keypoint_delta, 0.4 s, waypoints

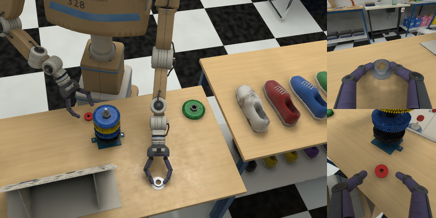R -239 1334 939, 55 72 -42, -61 0 -79, 67, tips 0 -42 146, 0 42 147. L 96 1364 624, 4 46 -89, -100 1 -4, 36, tips 0 26 146, 0 -26 147. Base. Camera 1381, 7 81 58, 100 -9 0

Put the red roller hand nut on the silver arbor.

R500500500502500504497500497t500500500i500500500 L500503500518501501480501500t500487496i500519494
